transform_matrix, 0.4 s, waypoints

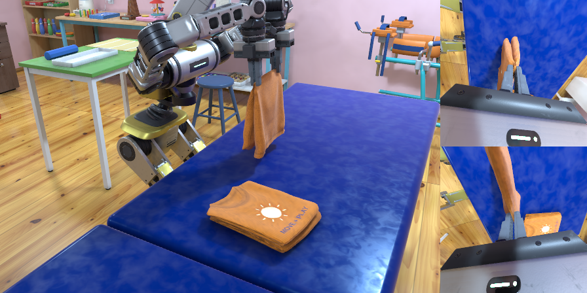R 404 -132 275, 9 0 -100, 100 5 9, 6. L 395 32 275, 9 0 -100, 100 5 9, 6. Base. Camera 924 -1173 615, -48 77 -43, 85 52 -1
right matrix: -0.046 0.995 0.086 0.404 0.999 0.046 0.004 -0.132 0.000 0.086 -0.996 0.275; gripper: 0.006
left matrix: -0.048 0.995 0.085 0.395 0.999 0.048 0.003 0.032 -0.002 0.085 -0.996 0.275; gripper: 0.006
base: 0.000 0.000 0.000

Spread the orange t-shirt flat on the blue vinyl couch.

right matrix: 0.002 0.995 0.096 0.399 1.000 -0.002 -0.001 -0.136 -0.001 0.096 -0.995 0.276
left matrix: 0.000 0.995 0.098 0.398 1.000 0.001 -0.003 0.028 -0.003 0.098 -0.995 0.275; gripper: 0.005
